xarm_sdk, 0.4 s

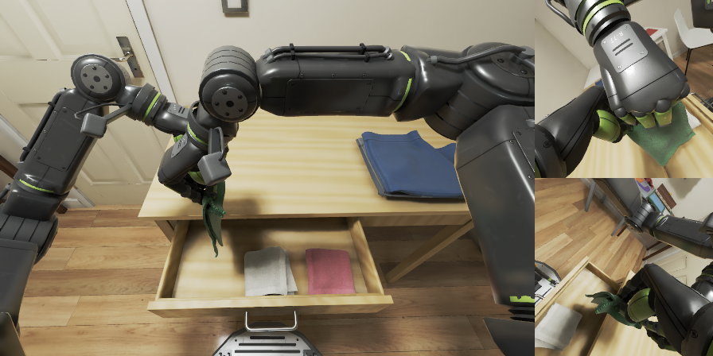R 340 123 1019, 7 -12 -99, -5 99 -12, 3, tips 14 29 124, 21 46 124, 3 47 125, -12 47 121, -28 49 109. L 417 111 1022, -6 -21 -98, -5 98 -21, 2, tips 16 -32 124, 22 -50 126, 2 -49 126, -13 -46 122, -27 -49 109. Base. Head 0 49. Camera 101 2 1346, 66 0 -75, 0 -100 0
right.set_servo_cartesian([339.7, 123.3, 1019.0, -173.0, 3.7, -176.4])
right.set_gripper_position(23)
right.move_thumb(13.8, 28.9, 123.8)
right.move_index(20.7, 46.3, 124.3)
right.move_middle(3.2, 46.6, 125.1)
right.move_ring(-12.3, 47.1, 121.4)
right.move_little(-28.0, 49.3, 109.3)
left.set_servo_cartesian([417.3, 111.2, 1021.6, -168.0, -4.2, -178.0])
left.set_gripper_position(22)
left.move_thumb(15.5, -32.1, 124.3)
left.move_index(21.9, -50.1, 125.6)
left.move_middle(1.6, -49.1, 126.4)
left.move_ring(-12.8, -46.4, 121.9)
left.move_little(-27.1, -48.9, 109.5)
base.move(0.0, 0.0, 0.0)
head.move(0.1, 48.8)

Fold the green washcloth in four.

right.set_servo_cartesian([314.7, 92.9, 993.0, -169.3, 3.4, -177.0])
right.set_gripper_position(0)
right.move_thumb(19.4, 65.0, 108.2)
right.move_index(18.2, 27.6, 114.5)
right.move_middle(5.3, 36.7, 119.6)
right.move_ring(-12.2, 47.2, 121.7)
right.move_little(-27.9, 49.5, 109.2)
left.set_servo_cartesian([392.8, 78.2, 996.3, -164.8, -4.3, -179.3])
left.set_gripper_position(0)
left.move_thumb(19.9, -70.1, 106.3)
left.move_index(18.2, -28.2, 114.0)
left.move_middle(5.4, -37.3, 119.9)
left.move_little(-27.5, -49.3, 109.5)
base.move(0.0, -0.1, 0.0)
head.move(0.0, 48.8)
